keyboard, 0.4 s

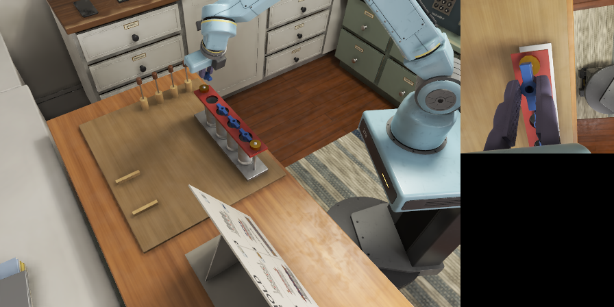R -74 649 862, -20 94 27, 81 0 59, 17. Camera 1703, -1 76 65, 100 2 0

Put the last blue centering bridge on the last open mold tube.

> d13 f40 s28 e1 x7
